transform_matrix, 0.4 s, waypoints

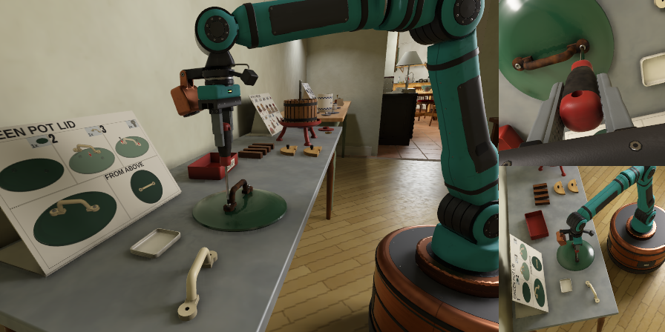R 807 -77 205, 0 0 -100, 66 75 0, 31. Camera 924 527 319, -27 -92 -28, -96 29 -5
matrix: -0.750 0.661 -0.005 0.807 0.661 0.750 -0.002 -0.077 0.002 -0.004 -1.000 0.205; gripper: 0.031

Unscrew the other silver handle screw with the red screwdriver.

matrix: -0.975 -0.222 -0.003 0.806 -0.222 0.975 -0.005 -0.080 0.004 -0.004 -1.000 0.203; gripper: 0.022
